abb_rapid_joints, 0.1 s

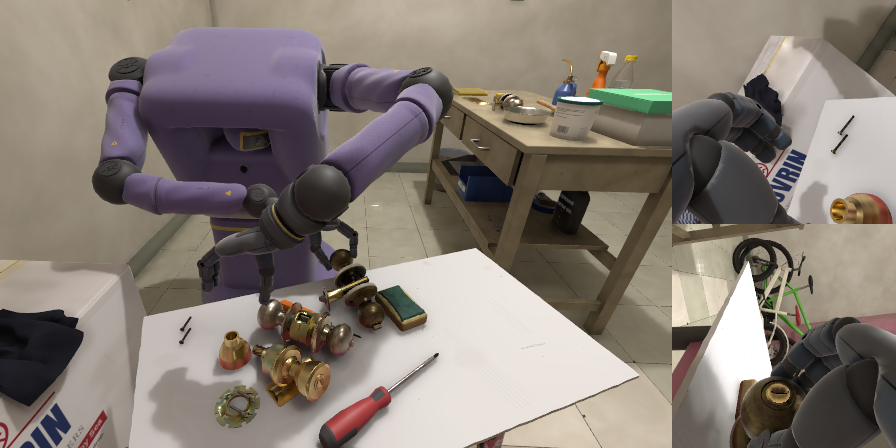R joints 87 -7 -95 85 12 -25 9, 515 268 65, 56 48 -68, -33 88 34, 40, tips 17 12 106, 26 67 106, 7 67 106. L joints -56 146 67 78 -32 44 90, 700 119 131, 22 -20 -96, 17 97 -16, 69, tips 17 2 105, 26 -82 107, 7 -82 107. Torso joints 27. Camera 1088 278 461, -87 -3 -48, -4 100 1
T_ROB_R: MoveAbsJ [86.8,-6.7,-95.3,85.4,12.0,-25.0,9.2], vmax, fine, tool0;
T_ROB_R: g_MoveTo 39.6;
T_ROB_R: Set_thumb [17.0,11.6,105.6];
T_ROB_R: Set_index [26.3,66.8,106.4];
T_ROB_R: Set_middle [7.2,66.8,106.4];
T_ROB_L: MoveAbsJ [-56.4,146.2,66.5,77.8,-32.3,44.0,90.4], vmax, fine, tool0;
T_ROB_L: g_MoveTo 68.9;
T_ROB_L: Set_thumb [17.0,2.0,105.5];
T_ROB_L: Set_index [26.3,-82.5,106.8];
T_ROB_L: Set_middle [7.2,-82.5,106.8];
Set_torso [26.8];

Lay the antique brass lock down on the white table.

T_ROB_R: MoveAbsJ [85.0,-6.8,-95.4,83.8,10.1,-23.6,8.8], vmax, fine, tool0;
T_ROB_R: g_MoveTo 25.0;
T_ROB_R: Set_thumb [22.4,58.6,85.6];
T_ROB_R: Set_index [26.3,35.1,92.4];
T_ROB_R: Set_middle [7.2,48.1,101.4];
T_ROB_L: MoveAbsJ [-56.8,146.2,67.5,77.6,-33.9,44.5,91.6], vmax, fine, tool0;
T_ROB_L: g_MoveTo 69.1;
T_ROB_L: Set_thumb [17.0,2.1,105.4];
T_ROB_L: Set_middle [7.2,-83.0,106.8];
